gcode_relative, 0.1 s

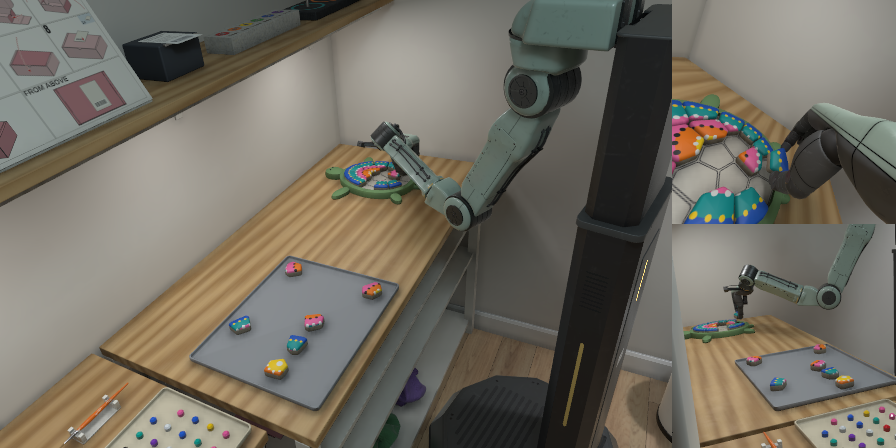R 618 -302 77, 7 -28 -96, 16 -94 29, 23, tips 19 27 148, 20 83 150, 8 54 76, -13 51 68. Base. Camera -294 1056 893, 57 -62 -53, -77 -63 -9

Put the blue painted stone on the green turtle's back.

G91 G1 X-0.3 Y-1.2 Z-0.5 A0.0 B0.0 C0.0 S8.4
